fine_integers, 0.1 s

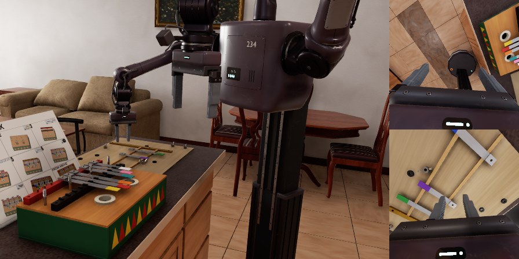R 227 -609 113, -1 0 -100, 96 -27 -1, 38. L 477 186 411, 0 0 -100, 0 -100 0, 110. Base. Camera 961 778 548, -62 -75 -24, -78 63 5
22676,-60915,11335,-24991,-18937,52,3753,47686,18550,41068,-31404,-6,31,11000,0,0,0

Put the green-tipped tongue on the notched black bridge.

19628,-64176,10124,-27569,-15047,-25,3753,47708,18550,41098,-31412,-1,9,11000,-10,-10,2
